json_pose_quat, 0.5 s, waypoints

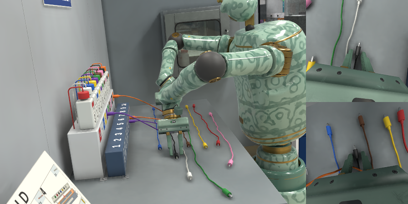R 465 -242 16, -2 -51 -86, -100 5 0, 25. L 475 285 15, 0 49 -87, 100 -1 0, 25. Base. Camera 551 1420 504, -1 -97 -25, -100 3 -9
{"right": {"position": [0.465, -0.242, 0.016], "rotation": [0.191, 0.665, -0.697, 0.186], "gripper": 0.025}, "left": {"position": [0.475, 0.285, 0.015], "rotation": [0.180, -0.686, -0.682, -0.180], "gripper": 0.025}, "base": [0.000, 0.000, 0.000]}

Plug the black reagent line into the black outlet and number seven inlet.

{"right": {"position": [0.466, -0.243, 0.016], "rotation": [0.186, 0.666, -0.699, 0.182]}, "left": {"position": [0.475, 0.293, 0.016], "rotation": [0.181, -0.686, -0.682, -0.180]}, "base": [0.000, 0.000, 0.001]}
